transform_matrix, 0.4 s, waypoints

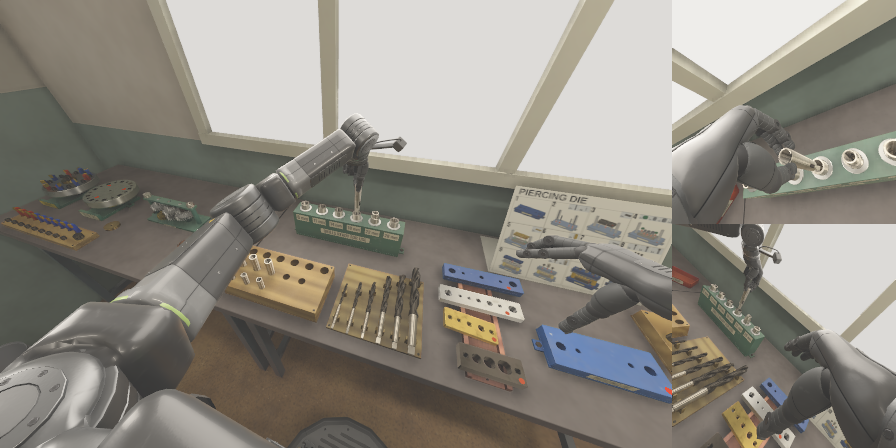R 386 -209 314, 24 29 -93, 81 46 36, 96, tips 15 -12 123, 21 106 124, 4 106 125, -13 107 122, -28 104 102. L 679 190 248, 0 0 -100, -95 -31 0, 14, tips 14 -31 124, 24 -60 125, 5 -60 125, -10 -43 56, -22 -42 51. Base. Head 21 41. Camera 72 29 626, 70 28 -66, 36 -93 0
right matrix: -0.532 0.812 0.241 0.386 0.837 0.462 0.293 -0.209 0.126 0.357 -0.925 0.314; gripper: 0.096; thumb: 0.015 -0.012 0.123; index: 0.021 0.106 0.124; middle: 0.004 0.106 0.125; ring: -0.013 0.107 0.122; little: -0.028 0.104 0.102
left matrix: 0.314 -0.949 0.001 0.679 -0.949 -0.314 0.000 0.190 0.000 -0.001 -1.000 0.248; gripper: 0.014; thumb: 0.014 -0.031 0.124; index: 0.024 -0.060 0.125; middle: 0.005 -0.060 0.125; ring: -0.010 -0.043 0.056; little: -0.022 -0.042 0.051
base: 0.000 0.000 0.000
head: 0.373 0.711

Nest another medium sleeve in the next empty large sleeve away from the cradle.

right matrix: -0.533 0.811 0.241 0.386 0.837 0.463 0.293 -0.209 0.126 0.358 -0.925 0.314
left matrix: 0.313 -0.950 0.009 0.685 -0.950 -0.313 0.004 0.189 -0.001 -0.010 -1.000 0.246; gripper: 0.000; thumb: 0.017 -0.051 0.117; index: 0.022 -0.049 0.122; middle: 0.005 -0.051 0.121; ring: -0.011 -0.043 0.056
head: 0.375 0.711
